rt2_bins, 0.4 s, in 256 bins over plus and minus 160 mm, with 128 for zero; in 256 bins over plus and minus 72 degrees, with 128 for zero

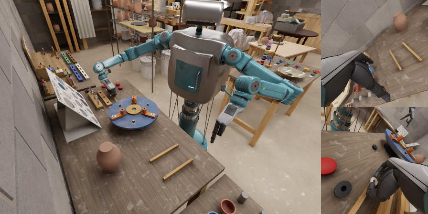R 458 -434 8, 0 -1 -100, 3 100 -1, 10, tips 18 28 107, 18 63 108, 6 44 67. L 474 387 212, 0 -1 -100, -100 -1 0, 72, tips 15 12 123, 16 -106 124, 6 -44 74. Base. Camera 1003 504 706, -61 -51 -61, -66 75 3

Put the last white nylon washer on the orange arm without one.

0 126 149 155 128 128 136 236 128 127 128 128 128 128 128 128 128 128 128 128 128 128 128 64 128 128 128 128 128 128 128 128 128 128 128 128
